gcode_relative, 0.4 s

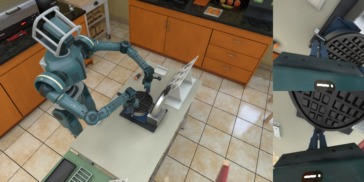R 486 -4 131, 0 1 -100, 94 33 0, 8. L 544 238 131, -2 1 -100, 14 -99 -1, 8. Base. Camera 798 -869 1358, -20 65 -74, 95 31 1

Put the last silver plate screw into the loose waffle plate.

T1 G91 G1 X0.7 Y0.0 Z-0.1 A-0.2 B0.3 C-18.6 S0.0
T2 G91 G1 X0.4 Y0.0 Z-0.1 A0.0 B0.2 C-18.4 S0.0
